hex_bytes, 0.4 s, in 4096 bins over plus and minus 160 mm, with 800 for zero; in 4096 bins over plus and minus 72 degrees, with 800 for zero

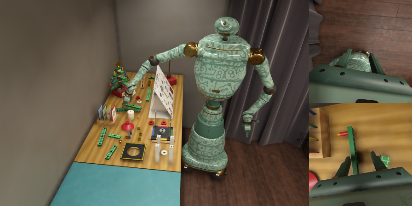R -274 1130 1610, -40 91 -1, -1 1 100, 60. L 843 1374 1522, 20 98 -1, -27 4 -96, 54. Base. Camera 1954, 0 56 83, 100 0 0

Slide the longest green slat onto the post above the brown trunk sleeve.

73F7FB77780080F7FF75480080080080080080082C800800800
